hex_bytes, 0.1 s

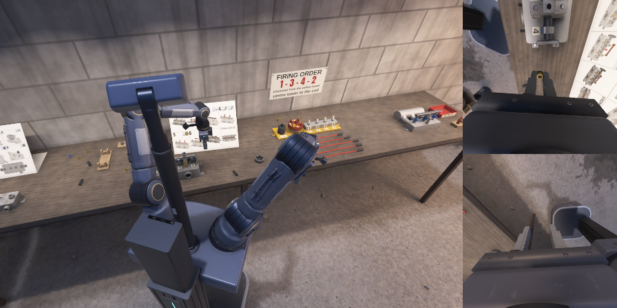R 296 852 751, 0 100 0, -28 0 -96, 40. L -157 844 984, 0 100 0, -11 0 99, 12. Base. Camera 1037, -1 68 73, 100 2 0

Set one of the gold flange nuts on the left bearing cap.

80D7F6809800800800A3F7F0804803800800800FF87819797FE
